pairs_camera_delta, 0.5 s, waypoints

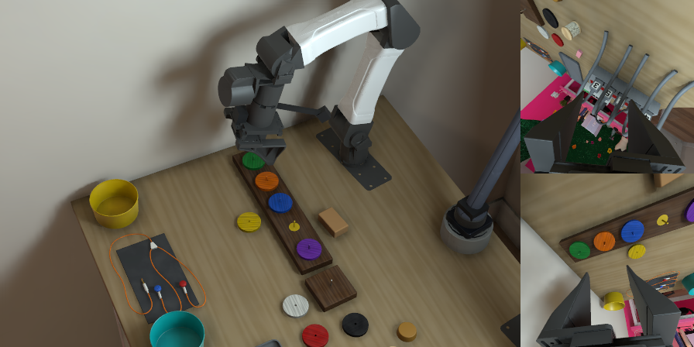R 14 -49 1779, -25 69 68, 28 72 -63, 62. L 352 369 1387, -71 44 55, 38 89 -23, 75. Camera 1433, 0 -66 -75

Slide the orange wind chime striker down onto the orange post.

R: position x=+1 y=-6 z=-6 grip=-1
